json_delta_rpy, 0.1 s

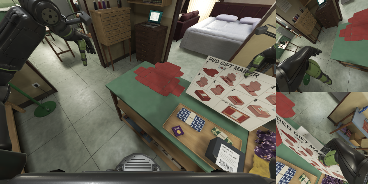R 494 -576 1114, -25 23 -94, 70 -63 -34, 0, tips 15 39 124, 19 52 124, 4 52 124, -13 50 122, -27 50 109. L 538 242 1187, 0 0 -100, -100 0 0, 96, tips 15 12 123, 21 -106 124, 4 -106 125, -13 -107 122, -28 -104 102. Base. Head 0 49. Camera 102 -2 1420, 66 0 -75, 0 -100 0

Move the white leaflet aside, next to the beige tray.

{"right": {"position": {"x": -2.5, "y": -4.6, "z": -8.7}}}
